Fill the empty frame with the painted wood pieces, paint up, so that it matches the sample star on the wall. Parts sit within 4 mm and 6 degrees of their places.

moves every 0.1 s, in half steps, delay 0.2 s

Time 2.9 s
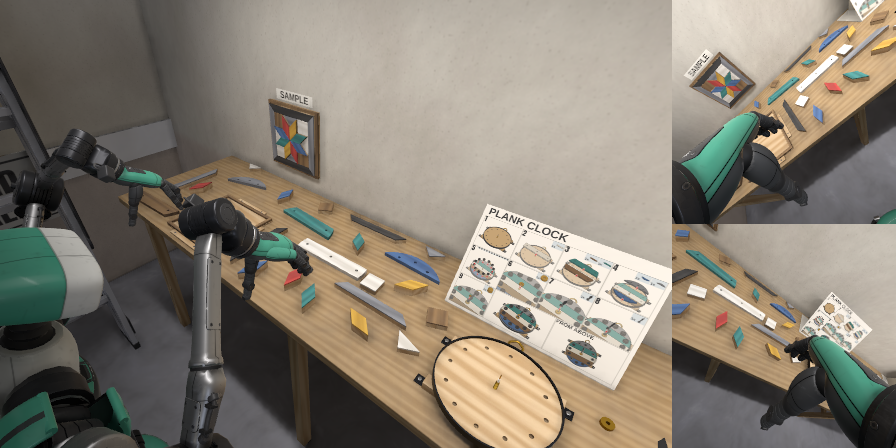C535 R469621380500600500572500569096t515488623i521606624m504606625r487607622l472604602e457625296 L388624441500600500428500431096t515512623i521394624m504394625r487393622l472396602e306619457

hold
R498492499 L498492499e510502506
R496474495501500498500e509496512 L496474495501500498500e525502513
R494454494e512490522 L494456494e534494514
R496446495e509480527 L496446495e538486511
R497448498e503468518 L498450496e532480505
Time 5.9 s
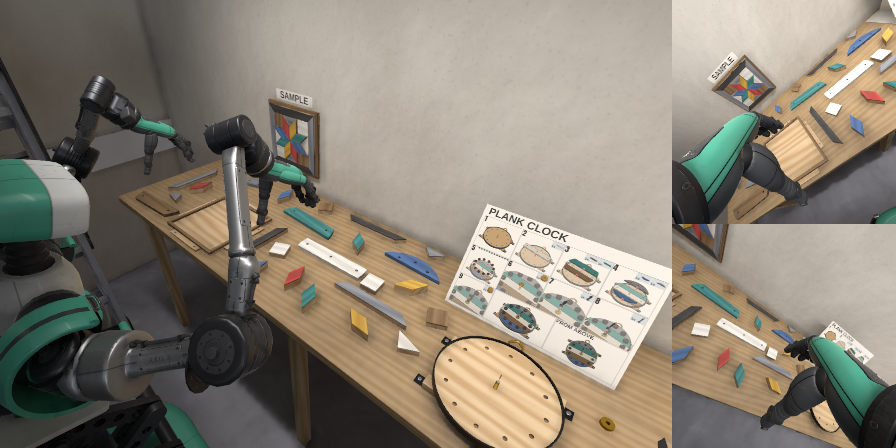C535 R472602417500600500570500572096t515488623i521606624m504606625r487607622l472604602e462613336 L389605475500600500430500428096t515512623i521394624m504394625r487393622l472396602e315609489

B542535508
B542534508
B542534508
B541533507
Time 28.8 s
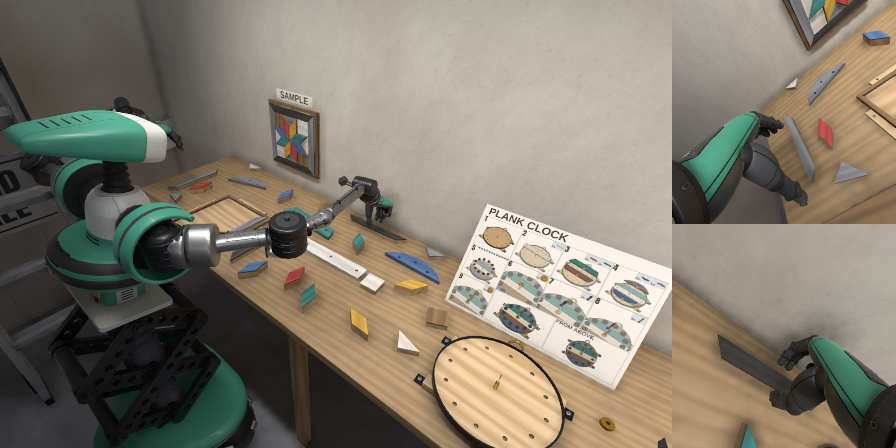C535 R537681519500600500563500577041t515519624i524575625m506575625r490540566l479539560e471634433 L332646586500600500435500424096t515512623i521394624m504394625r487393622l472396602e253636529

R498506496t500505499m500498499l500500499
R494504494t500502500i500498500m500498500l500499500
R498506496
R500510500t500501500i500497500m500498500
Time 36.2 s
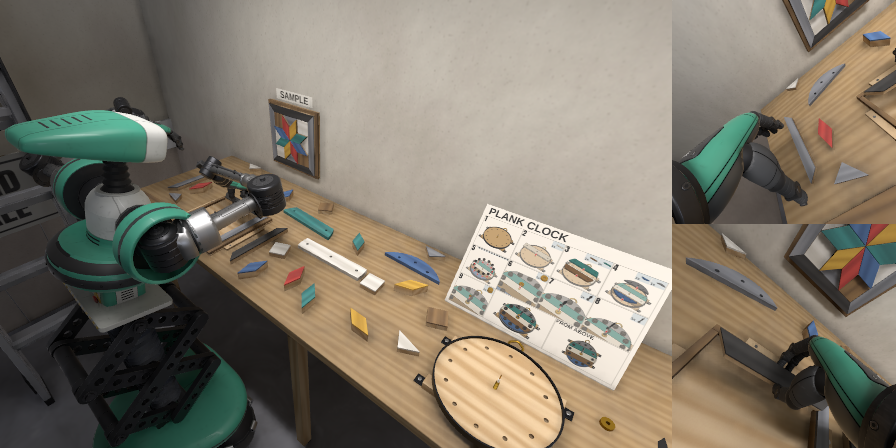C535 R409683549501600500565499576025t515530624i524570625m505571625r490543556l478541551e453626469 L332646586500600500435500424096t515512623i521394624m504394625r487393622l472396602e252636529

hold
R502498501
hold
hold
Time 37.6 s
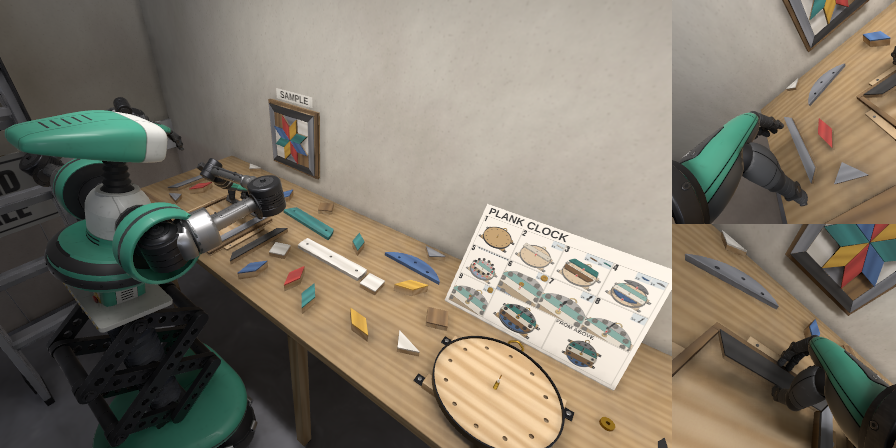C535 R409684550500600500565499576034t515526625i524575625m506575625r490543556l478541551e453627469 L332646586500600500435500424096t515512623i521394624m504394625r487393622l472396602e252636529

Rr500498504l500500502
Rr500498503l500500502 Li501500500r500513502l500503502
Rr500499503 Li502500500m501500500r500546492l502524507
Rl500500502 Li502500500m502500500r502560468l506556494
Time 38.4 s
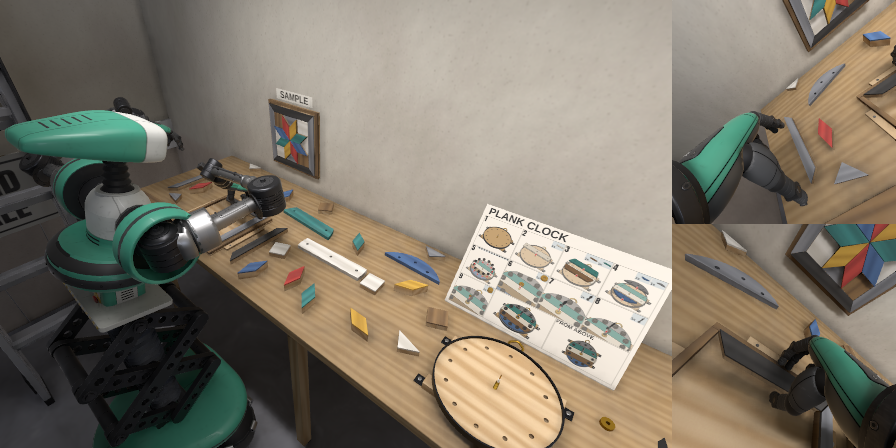C535 R409684550500600500565499576043t515518624i524576625m507576625r490539564l478539558e453627469 L332646586500600500435500424096t515512623i523394624m506394625r489457589l478454593e252636529

Rr500500501 Lt500499500i500503501m500501500r500500498l501500495
R500494500 L501504503500506500500t500498500i500504501
R500484500 L504512509500516500500t500492502i500507502m500504501r500500498l500500498
R501468498 L507526519500536500500t500493501i501504500m500503500r500499500
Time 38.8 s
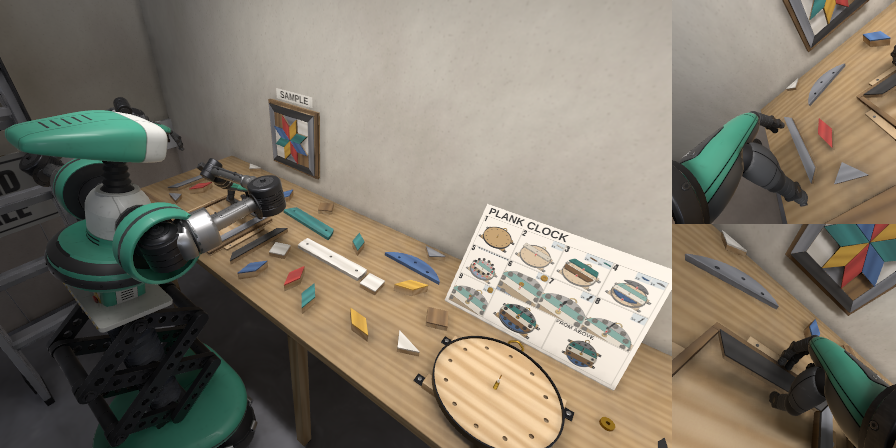C535 R409684550500600500565499576043t515518624i524576625m507576625r490540566l479539559e453627469 L332646586500600500435500424096t515512623i523395625m506394625r490460566l479461561e252636529

R503454495 L513540529500556500500t500492501i501505500m500508500r500500501
R516446482 L516552535500570500500t500489500i500509499m500511499r500500501
R530446462499500502500e527472460 L518558539500578500500t500489500i500511500m500511500l501500501
R551454440e543472435 L519560542503582499500t500490500i500511500m500512500
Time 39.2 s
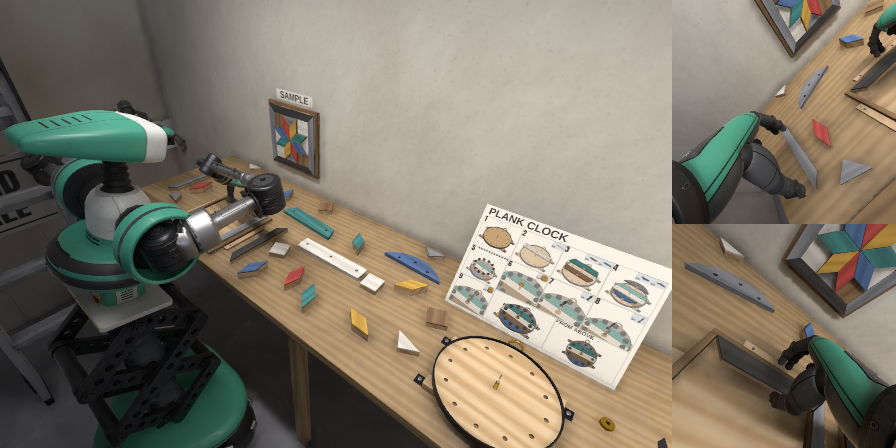C535 R410678549501600501565499576043t515518624i524576625m507576625r490540566l479539559e453624468 L334651590500600500419500442087t515503625i524403626m506399626r490460566l478461559e253636530

R566464419 L520562543503582499500t500489500i500512500m500512500
R577472404 L520562543503584499500t500489500i500511500m500512500
R581474399 L520562543503584499500t500498500i500501500m500502500
R582474398e540500370 L520558540503580499500t500490498i499505499m500505499r500500498l500499498
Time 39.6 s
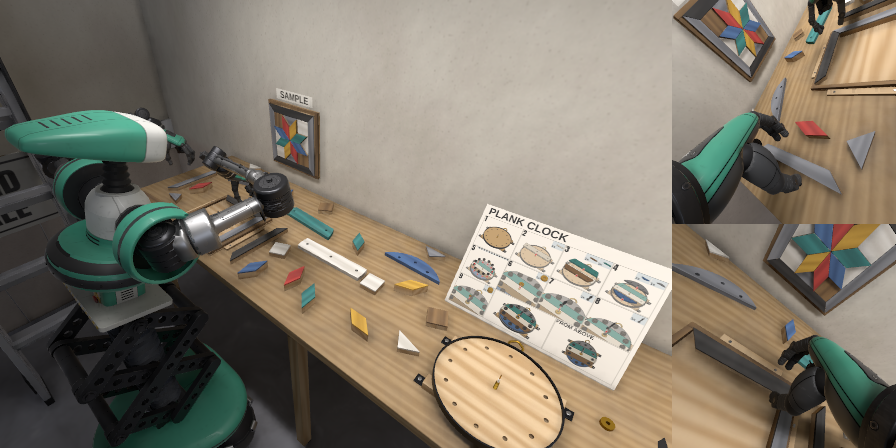C535 R419669538500600501565499576043t515518624i524576625m507576625r490540566l479539559e462620455 L337664599500600500400500495058t515490625i524418626m506415625r490460566l479461560e261634540

R580474397e529502361 L517554537500572500500t500499500i500503500m500503500r499500500l500500499
R580474397497500501500e517512358 L511542528502556501500t500498500m500505500r500500501
R583474396e503518354 L507526519503538499500t500494500i500503500m500503500r501500500
R581476395e487522356 L504512509503522499500t500501500i500501500m501500500r501500500
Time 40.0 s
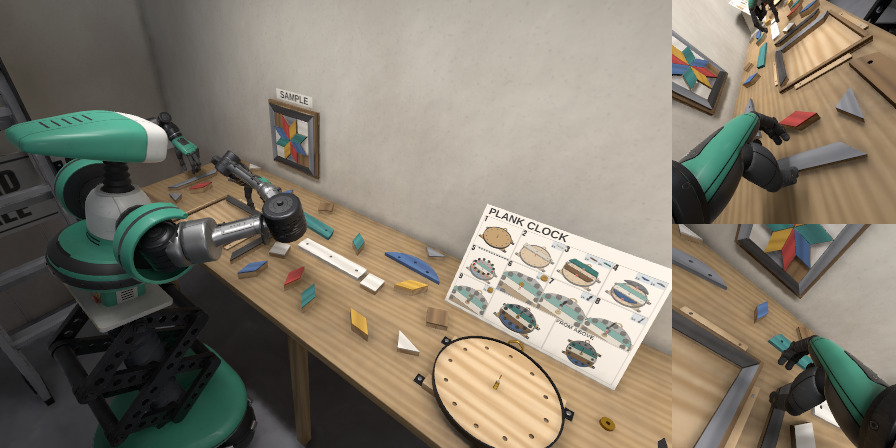C535 R436663517500600501565499576043t515518624i524576625m507576625r490540566l479539559e471620428 L341676607500600499414500550042t515480624i523425625m506423625r490460565l479461559e278633554

R580474397e473526364 Lt500501500i500499500m501500500l500500501
R580474397e461528368 Lr499500500
R582474398 Li500499500
R582476398
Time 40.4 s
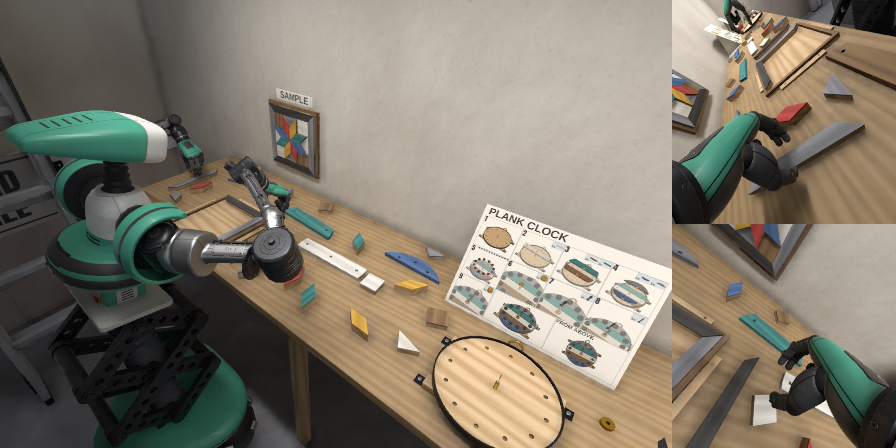C535 R453658496500600501565499576043t515518624i524576625m507576625r490540566l479539559e469625398 L343680610501600500425500566040t515481624i524426625m507424625r491460566l479461559e285633558

R582476398
R582476398497500501500 L500500500
R581474399e448528440
R575476405e456528457
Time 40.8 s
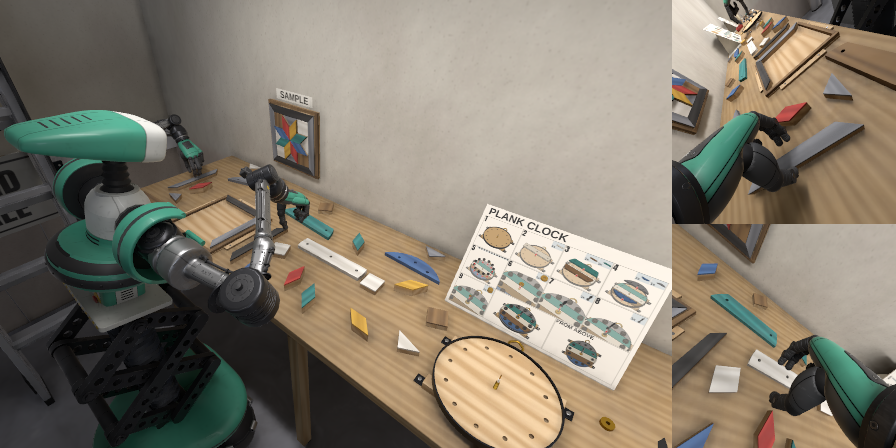C535 R470653475500600501565499576043t515518624i524576625m507576625r490540566l479539559e457632374 L342680610500600500425500566041t515481624i524425625m507425625r490460566l479461560e285633558

R568478413e465524469
R554482432
R536488456
R518494478
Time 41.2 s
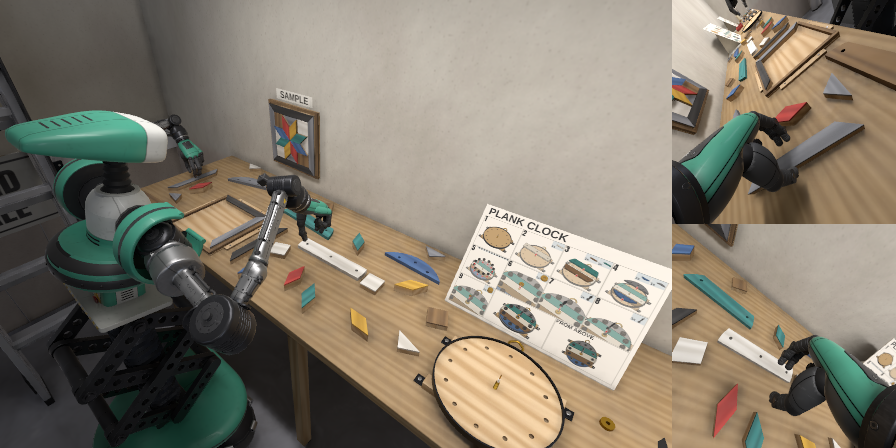C535 R486648455500600500565500576043t515518624i524576625m507576625r490540566l479539559e447637364 L342680610500600500425500566041t515481624i524425625m507425625r490460566l479461560e285633558

hold
R501500498
hold
hold
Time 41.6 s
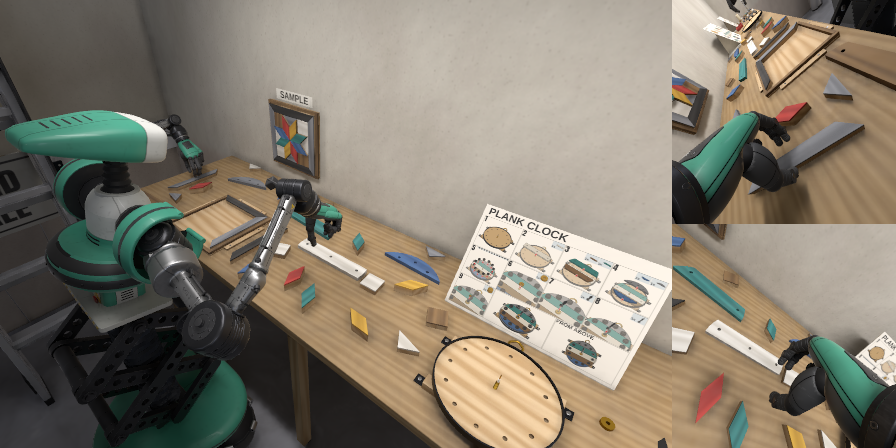C535 R491646449500600500565500576043t515518624i524576625m507576625r490540566l479539559e445638362 L342680610500600500425500566041t515481624i524425625m507425625r490460566l479461560e285633558

hold
L500506500
L500514500499500502500
L502526501
L503532499499498502500t500497500i500503500m500502500
L503528499t500495500i500505500m500505500
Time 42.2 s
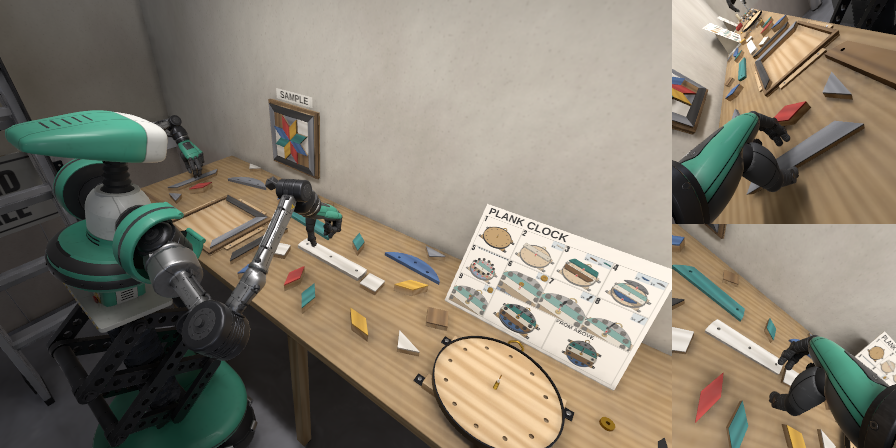C535 R491646449500600500565500576043t515518624i524576625m507576625r490540566l479539559e445638362 L342682610500600500425500566041t515481624i524425625m507425625r490460566l479461560e285633558

L500520500i500505500
L500510500502500501500t500496500i500505500m500505500e500492500
Lt500496500i500505500m500505500e500492500
Lt500496500i500505500m500505500
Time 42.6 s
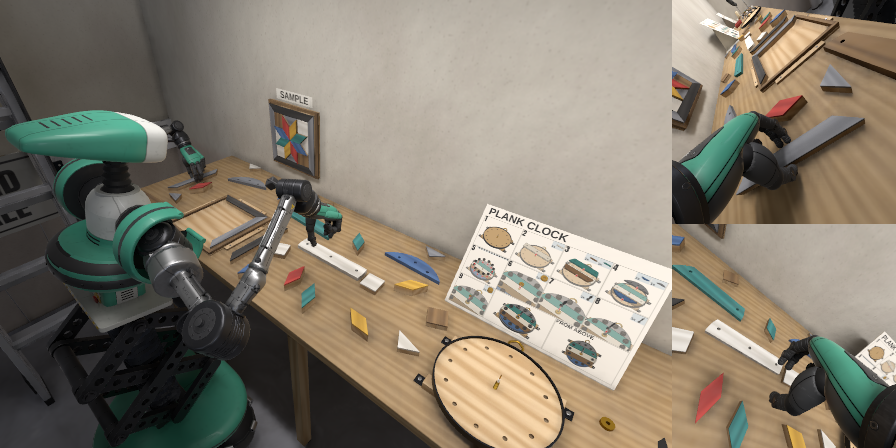C535 R491646449500600500565500576043t515518624i524576625m507576625r490540566l479539559e445638362 L343687610499600500424500565033t515477624i524430625m507429625r490460566l479461560e286635559

Lt500501500i500503500m500505500
Lt500498499m499501499
Lt501492498i500503499m499501499r500500499l500500498
Lt501487497i499504498m500503498r500500497l501500497
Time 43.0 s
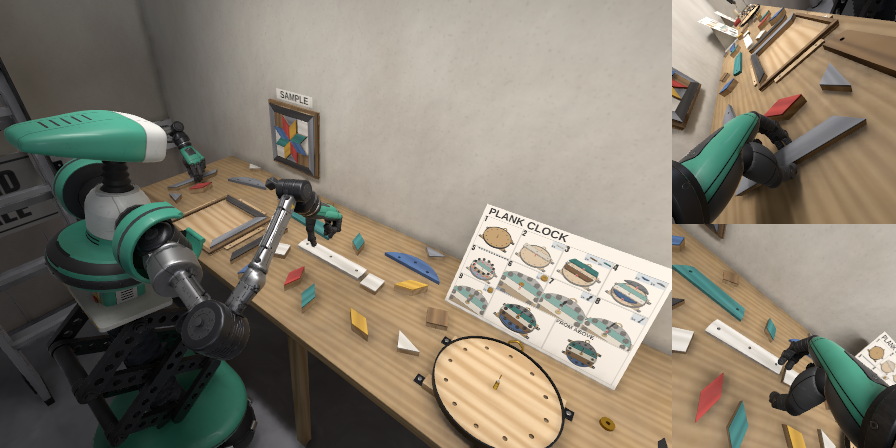C535 R491646449500600500565500576043t515518624i524576625m507576625r490540566l479539559e445638362 L343688610499600500424499565027t515476625i524434626m507434625r490460566l479461560e286634559

Li499505499m500504499
Li499506499r500500497l501499497
Lm500505499r500500497
L500498500l500500498
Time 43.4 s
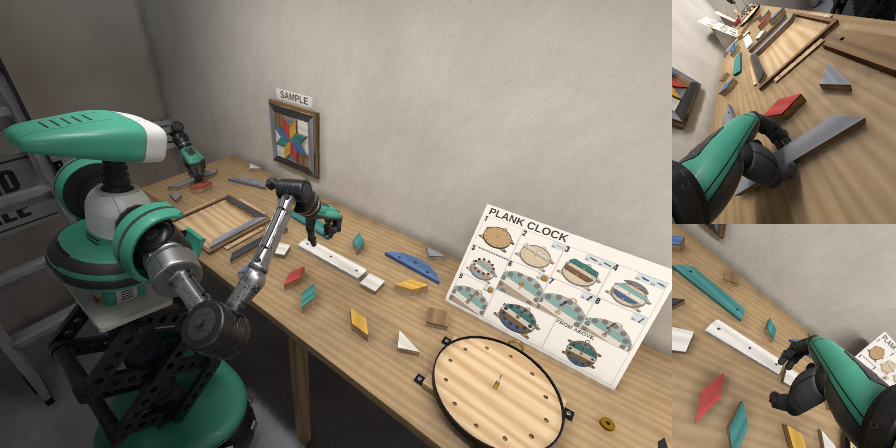C535 R491646449500600500565500576043t515518624i524576625m507576625r490540566l479539559e445638362 L343688610499600500424499565025t515474624i524434626m506433625r490460563l479461557e286634559

L500490500r500500497l500500498
L500480500
L501466498r500499497l500499498
L502452492
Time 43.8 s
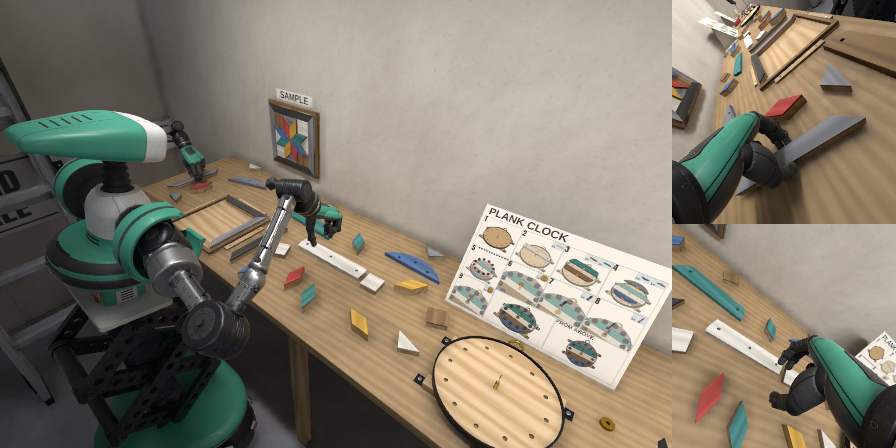C535 R491646449500600500565500576043t515518624i524576625m507576625r490540566l479539559e445638362 L343687610499600500424499565025t515474624i524434626m507434625r490460560l479460554e286634559

L510446476
L517450457498500499500r500499499l500499498
L528460431
L538470408
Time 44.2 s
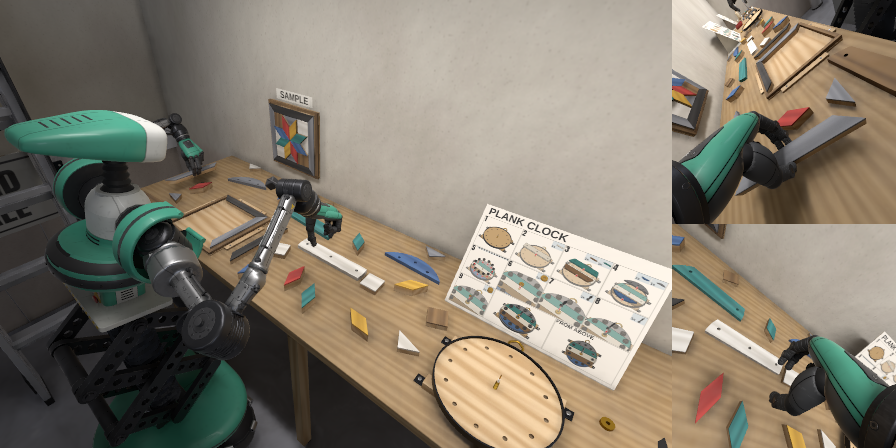C535 R491646449500600500565500576043t515518624i524576625m507576625r490540566l479539559e445638362 L344677607499600500424499565025t515474624i524434626m507434625r490459557l478459552e284632558

L544480393r500499499
L549488387
L550498385
L550508385498498499500
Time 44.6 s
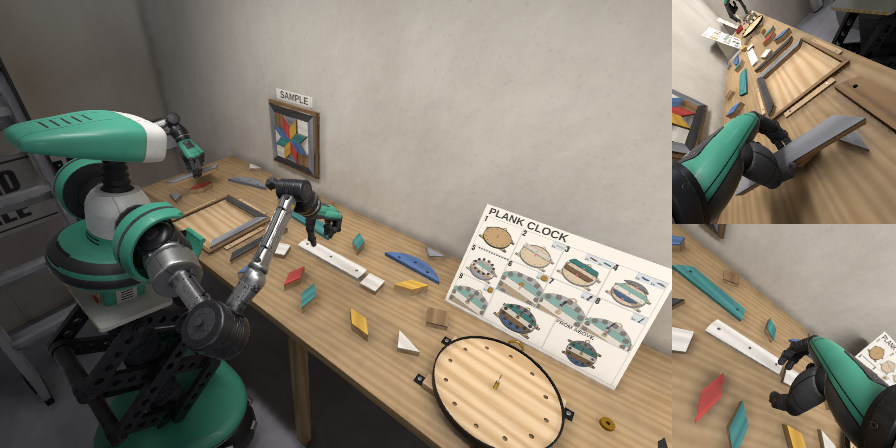C535 R491646449500600500565500576043t515518624i524576625m507576625r490540566l479539559e445638362 L353672588499600500424499565025t515474624i524434626m507434625r490458556l478459551e276632554

L549518387
L547526388
L545528396
L539526409
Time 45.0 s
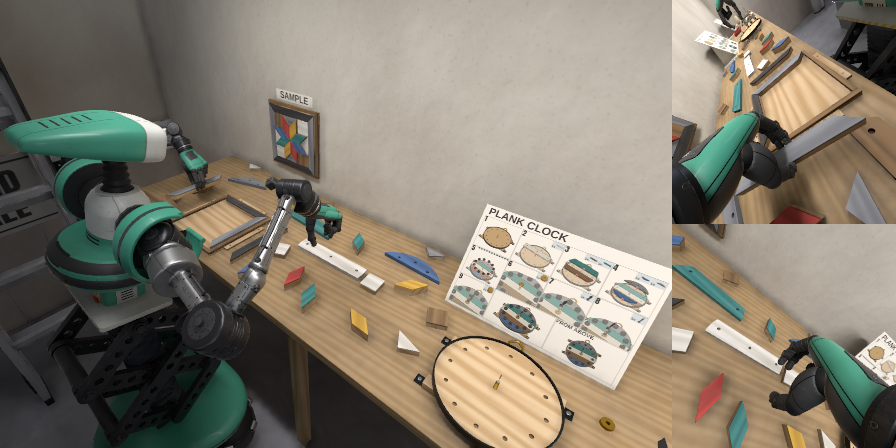C535 R491646449500600500565500576043t515518624i524576625m507576625r490540566l479539559e445638362 L363674564499600501424499564025t515474624i524434626m507434625r490458556l478459551e272633551

L528520435e507496507
L518512459
L510504480
hold
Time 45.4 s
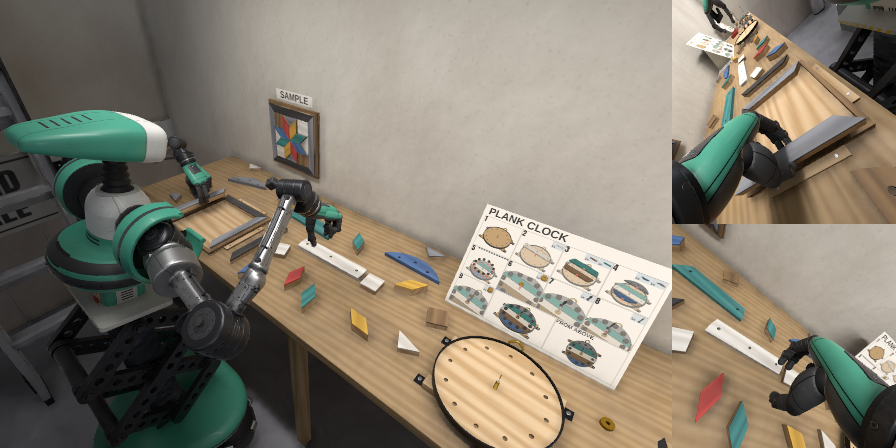C535 R491646449500600500565500576043t515518624i524576625m507576625r490540566l479539559e445638362 L370679548499600500423499564025t515474624i524434626m507434625r490458556l478459551e273633551

hold
hold
hold
L501504503499498497500
L500510504499498494500
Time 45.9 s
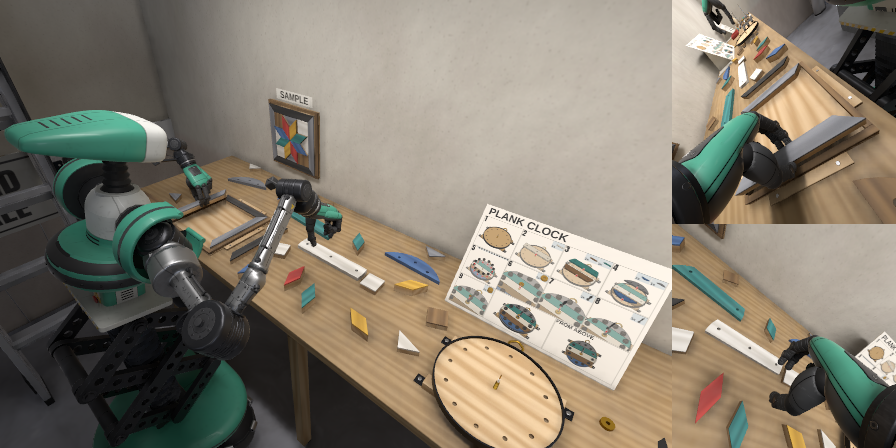C535 R491646449500600500565500576043t515518624i524576625m507576625r490540566l479539559e445638362 L371679546500600500424500564025t515474624i524434626m507434625r490458556l478459551e273633552

L501514503
L500512500
L503510499
L504510498
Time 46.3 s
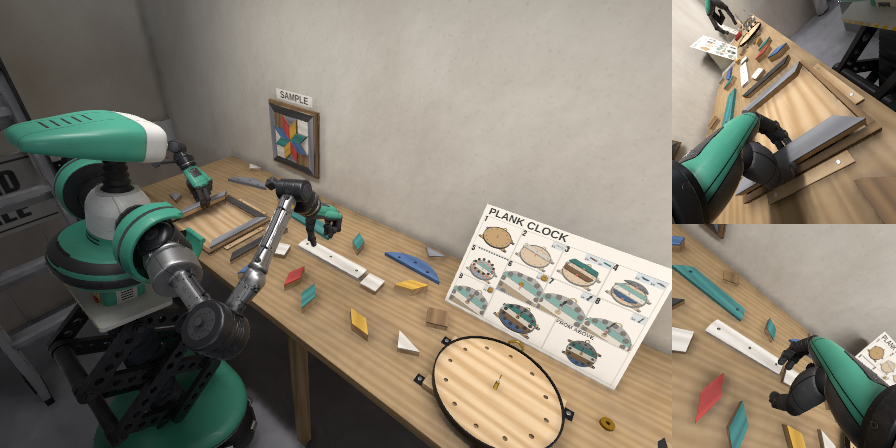C535 R491646449500600500565500576043t515518624i524576625m507576625r490540566l479539559e445638362 L372681546502600499423502564025t515474624i524434626m507434625r490458556l478459551e273633551

L502510497
L501510498
L497508501
L496506502
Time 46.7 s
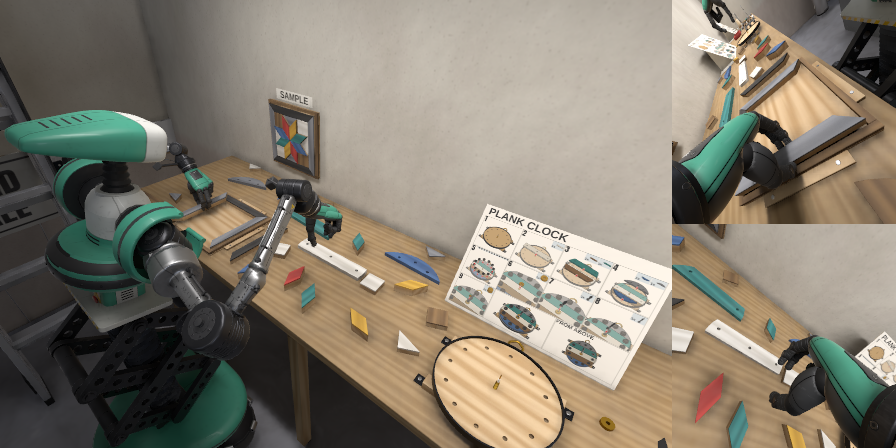C535 R491646449500600500565500576043t515518624i524576625m507576625r490540566l479539559e445638362 L372684546502600499423502564025t515474624i524434626m507434625r490458556l478459551e273634551

hold
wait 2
Lt500495499i500503499m500503499
L499502502t500501500i500501500m500501500
Li500499500m500499500
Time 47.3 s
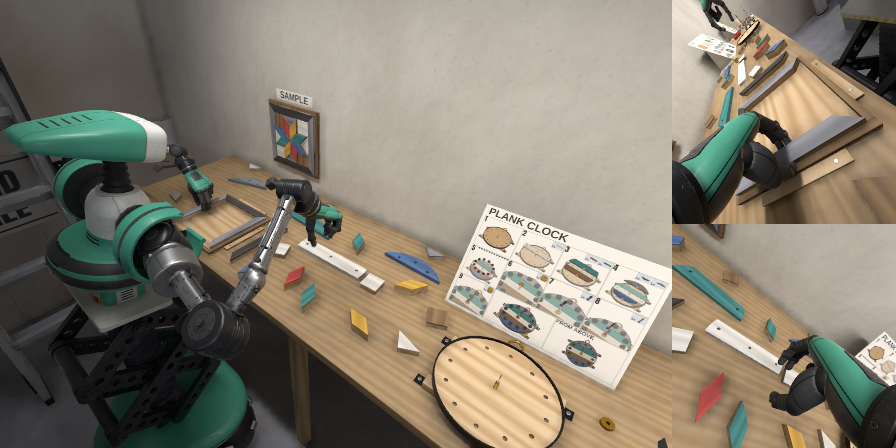C535 R491646449500600500565500576043t515518624i524576625m507576625r490540566l479539559e445638362 L372685546502600499423502564025t515474624i524434626m507433625r490458556l478459551e273634551

Lt500502500i500498500m500498500
Lt500502500i500498500m500498500
Lt500503500i500497500m500497500
Lt500504500
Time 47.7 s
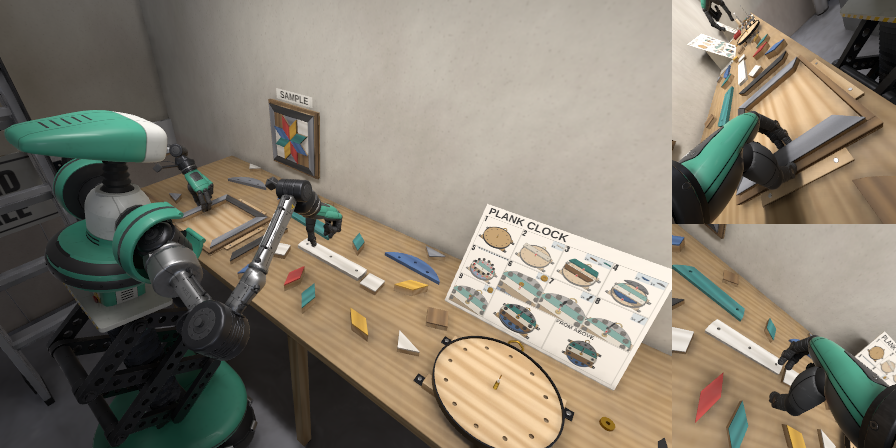C535 R491646449500600500565500576043t515518624i524576625m507576625r490540566l479539559e445638362 L372685546502600499423502564028t515475624i524432626m507432626r490458556l478459551e273634551

Lt500502500i500497499r500501502l500501502
Lr500501504l500501503
L501490498i500499500m500499500l501502506
L502480497r500501506l500500504
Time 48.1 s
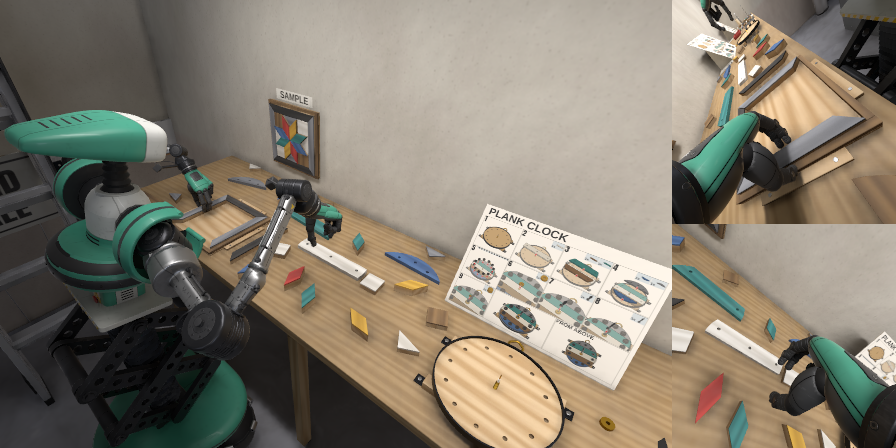C535 R491646449500600500565500576043t515518624i524576625m507576625r490540566l479539559e445638362 L371685547502600499423502564035t515478624i524429626m507429626r490458557l478459551e273634551

L508468491502500501500l500500502
L521462480t500501501m499499500r500501505l500500502
L544462463i500499500r500500502
L566468446499502502500t500502500m500498500r500500501e564482537
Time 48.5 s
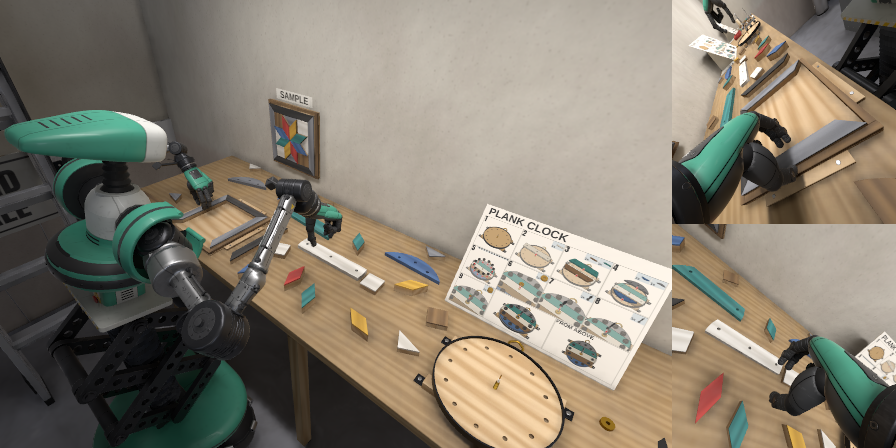C535 R491646449500600500565500576043t515518624i524576625m507576625r490540566l479539559e445638362 L372681546502600500423502564036t515478624i524428626m507428626r490460563l478460556e273633552

L584474432t500501500l501500501e584474542
L595480422t500501500i500498500e601474541
L598488417l500500501e610474535
L599494415500502500500t500501500m500499500
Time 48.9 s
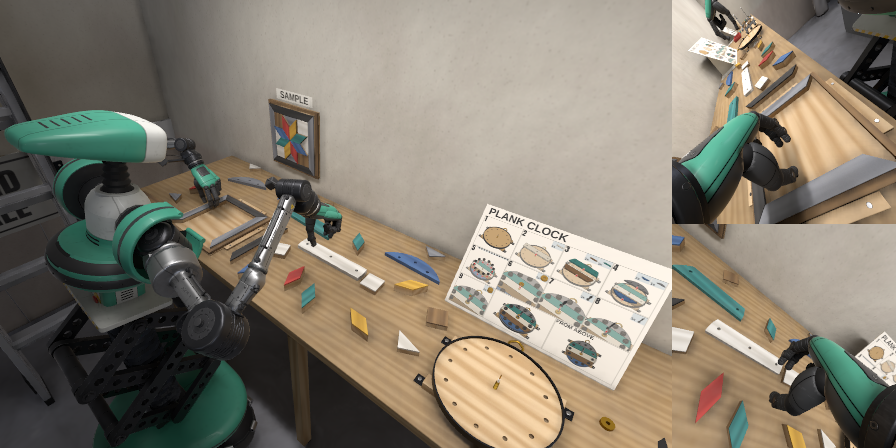C535 R491646449500600500565500576043t515518624i524576625m507576625r490540566l479539559e445638362 L385675536500600500423501564039t515480624i524427626m506426626r490460565l478460558e285630558

L598502417
R500498500 L598510417e627480503
L598518417
L597520419501502498500
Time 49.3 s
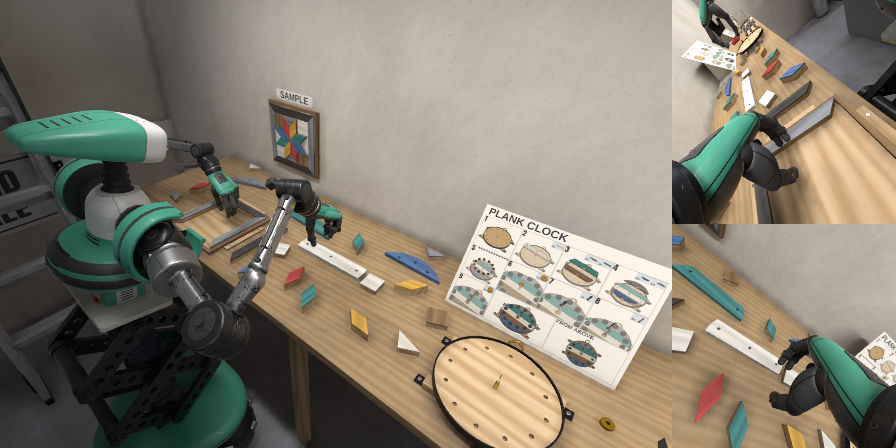C535 R491646449500600500565500576043t515518624i524576625m507576625r490540566l479539559e445638362 L405673519499600500424500565041t515481625i524425626m507425626r490460566l478460559e311625564

L588524425e614498474
L579520433e596496470
L558514451499500497500
L538508469
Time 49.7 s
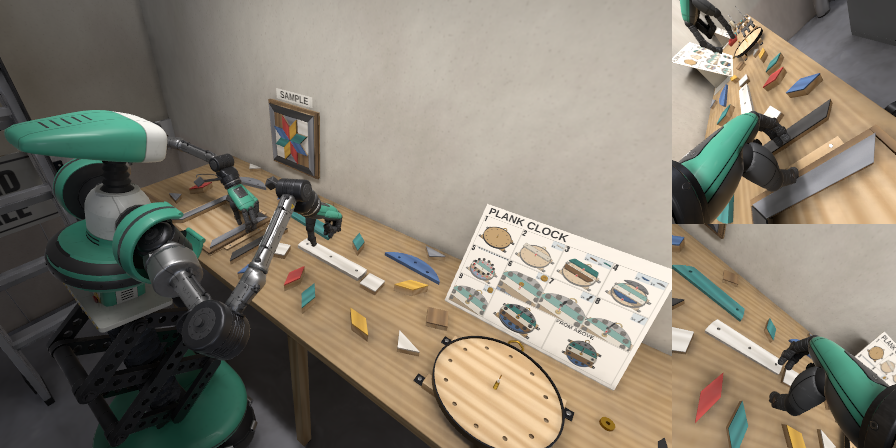C535 R491646449500600500565500576043t515518624i524576625m507576625r490540566l479539559e445638362 L425677502499600500425499566041t515481625i524425626m507425626r490460566l478460559e337622561

L517504487
hold
hold
hold
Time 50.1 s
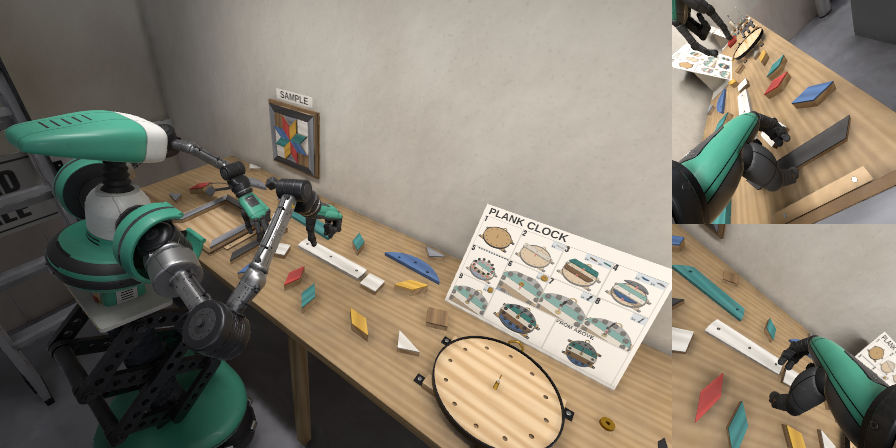C535 R491646449500600500565500576043t515518624i524576625m507576625r490540566l479539559e445638362 L434679495499600500425499566042t515481625i524425626m507425626r490460566l478460559e347623557

hold
L501504503
L502510504
L501518506
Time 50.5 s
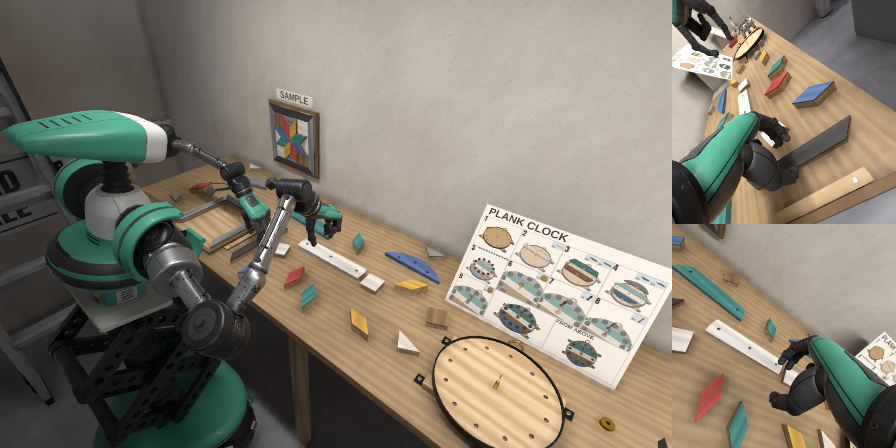C535 R491646449500600500565500576043t515518624i524576625m507576625r490540566l479539559e445638362 L434679495500600500425500566042t515481625i524425626m507425626r490460566l478460559e347623557

L502524504
L502528504
L501526503t500496500i500504500m500504500
L499520502t500494500i500506500m500506500
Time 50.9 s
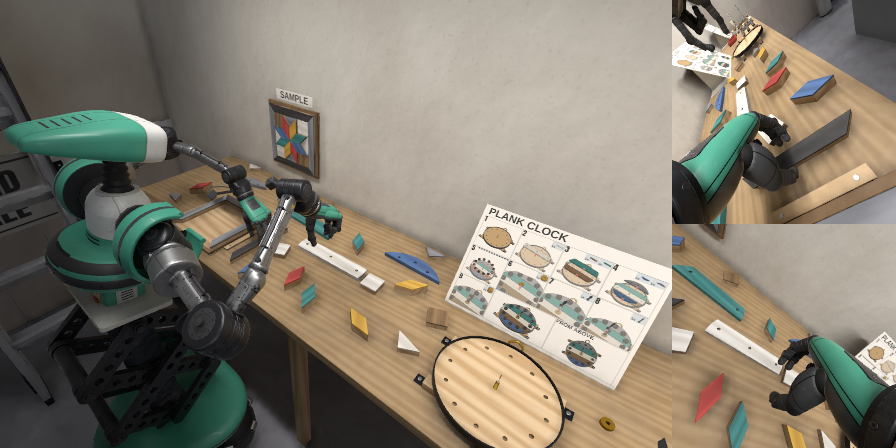C535 R491646449500600500565500576043t515518624i524576625m507576625r490540566l479539559e445638362 L435684496500600500425500566042t515481625i524425626m507425626r490460566l478460559e348625557

L500512500i500506500m500506500
Lt500495500i500506500m500506500
Lt500495500i500506500m500506500
Lt500495500i500506500m500506500
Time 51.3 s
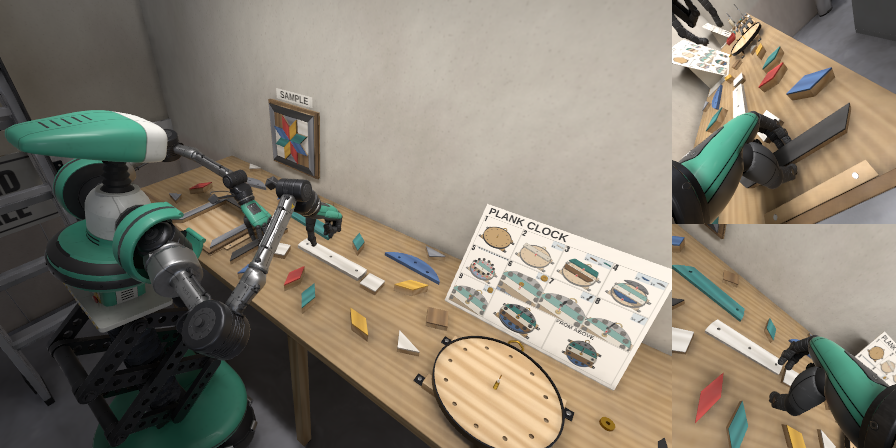C535 R491646449500600500565500576043t515518624i524576625m507576625r490540566l479539559e445638362 L435687496500600500425500566030t515476625i524431626m507431626r490460566l478460559e348627557

Lt501496499i499502499m500502499
Lt501491498i499503499m500503498r500500498l501500499
Lt501487496i499505498m499505497r500500497l501500497
hold
Lt501487497i499508498m500507498r500500497l501500498
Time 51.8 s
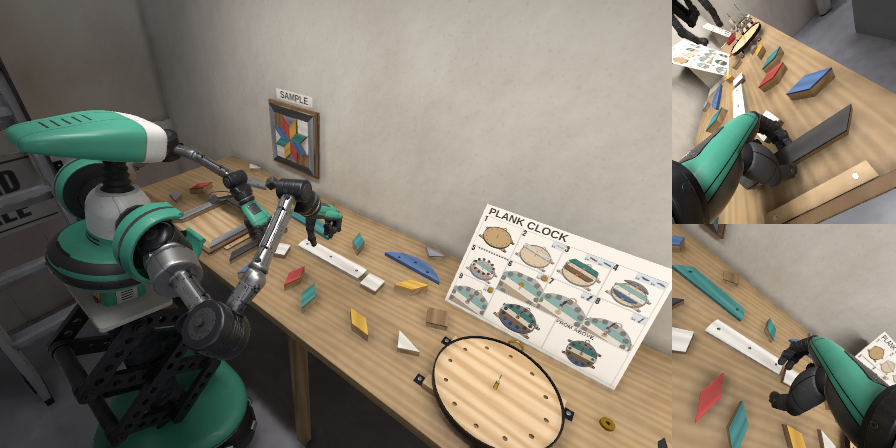C535 R491646449500600500565500576043t515518624i524576625m507576625r490540566l479539559e445638362 L435687496500600500425500566026t515475625i524434626m507434626r490460565l479460559e348627557

Lm500507498r500500497l500500498
Ll500500498
Li499507498r500500497l500500498
L500490500
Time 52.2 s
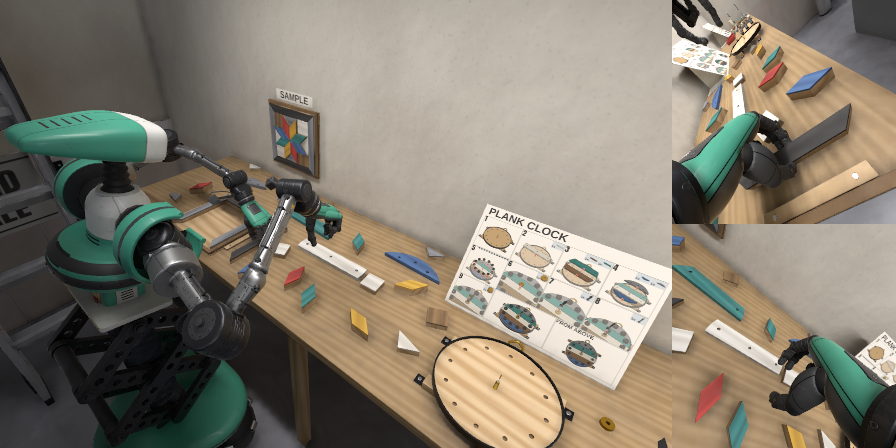C535 R491646449500600500565500576043t515518624i524576625m507576625r490540566l479539559e445638362 L435688496500600500425500566025t515474624i524434626m507434626r491460561l479460555e348627557

L500480500r499499498l500499498e498486499
L497464501500502500500e496478500
L493452500500506500500
L476448504500516500500r500499499l500499499
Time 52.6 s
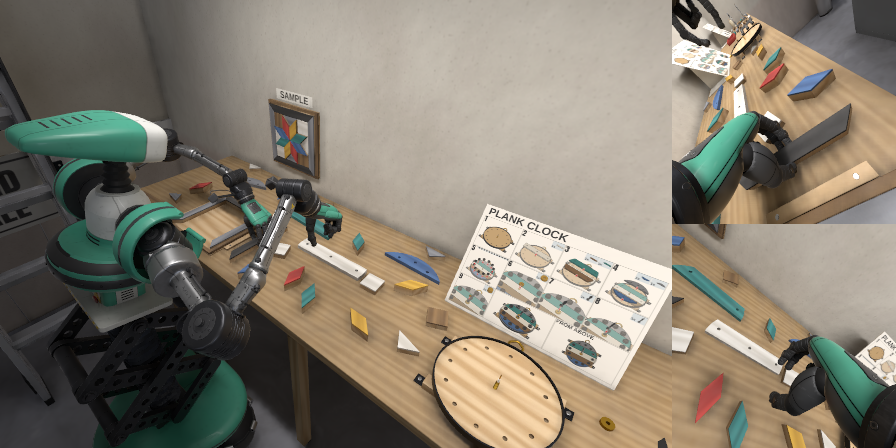C535 R491646449500600500565500576043t515518624i524576625m507576625r490540566l479539559e445638362 L435686496500600500425500566025t515474624i524435625m506434626r490460558l479460553e348626557

L458450507500530500500
L432462512500548500500
L412472517500564500500r500499499l500500499e455524519
L401482519499574502500e456526518
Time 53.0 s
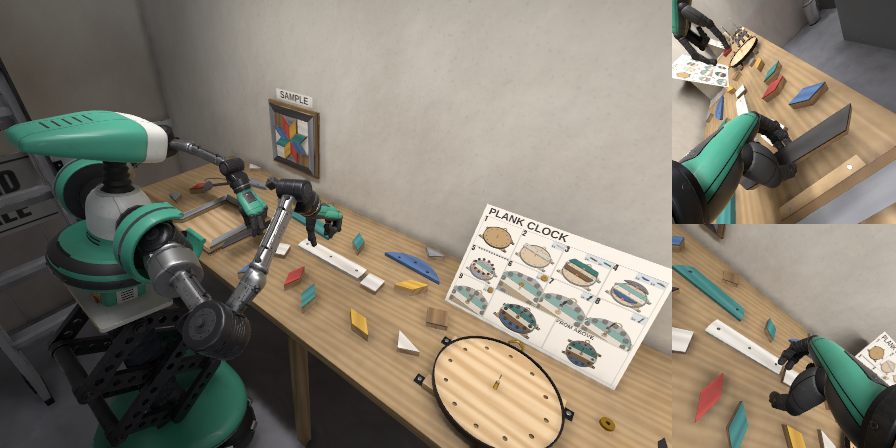C535 R491646449500600500565500576043t515518624i524576625m507576625r490540566l479539559e445638362 L430676497500600500433500574025t515474624i524435625m506434626r490459557l478459552e344624558

L397486519499578502500e464524513
L394498519499580502500e468526511
L393508521501580503500e469522509
L391520520501582503500e472520507
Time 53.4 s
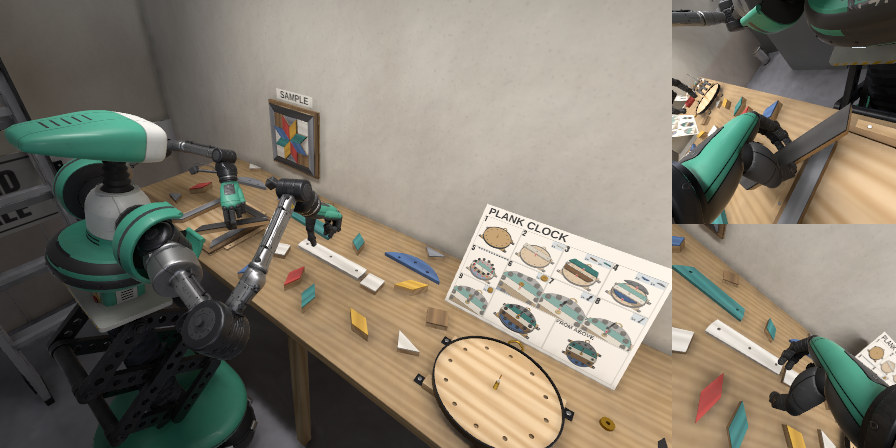C535 R491646449500600500565500576043t515518624i524576625m507576625r490540566l479539559e445638362 L411671500501600500476500597025t515474624i524435625m506434626r490458556l478459551e335629562

L394526519501580503500e474520505
L402528518501572503500e474518505
L415526516501564503500e476514504
L437520511501548503500
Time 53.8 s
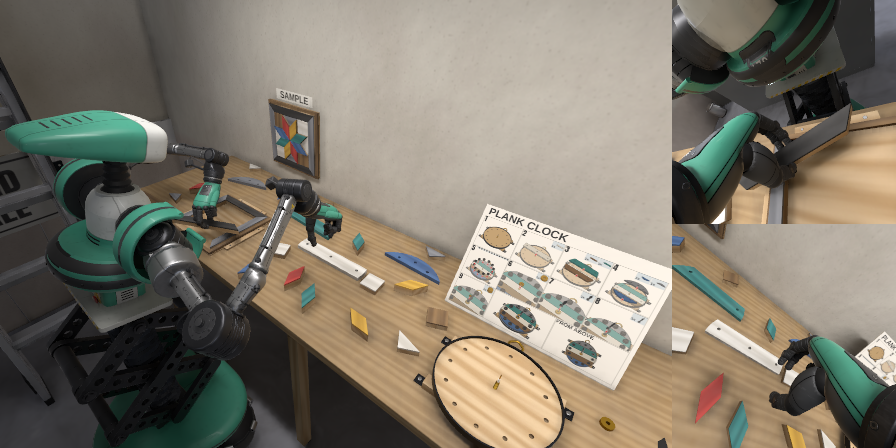C535 R491646449500600500565500576043t515518624i524576625m507576625r490540566l479539559e445638362 L389675505501600500533499595025t515474624i524435625m506434626r490458556l478459551e327633564

L460512508501532503500
L479506504
hold
hold
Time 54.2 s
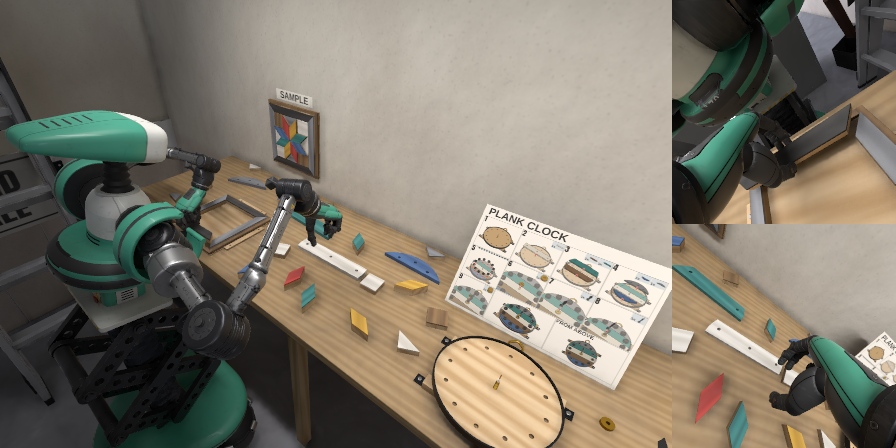C535 R491646449500600500565500576043t515518624i524576625m507576625r490540566l479539559e445638362 L375679507501600500563499577025t515474624i524435625m506434626r490458556l478459551e323636565

L500500500
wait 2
L500506500
L502512501
L502514501
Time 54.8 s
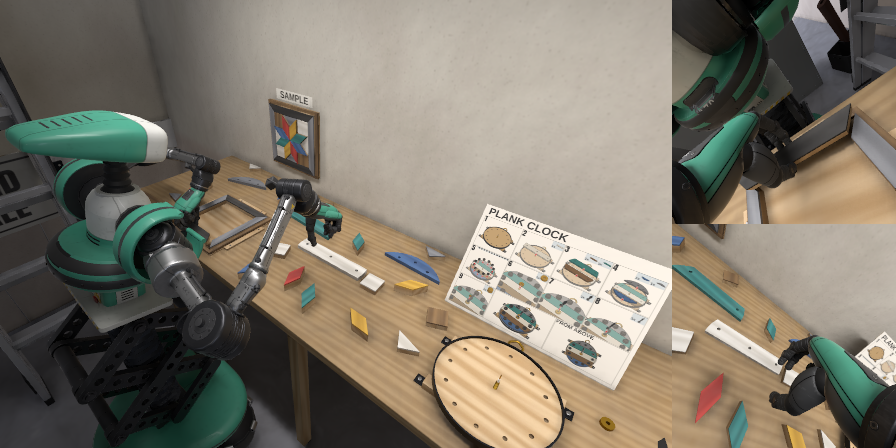C535 R491646449500600500565500576043t515518624i524576625m507576625r490540566l479539559e445638362 L374679507500600500565500576025t515474624i524435625m506434626r490458556l478459551e323636565

L502512501
L501510503
L502508504
L502510504
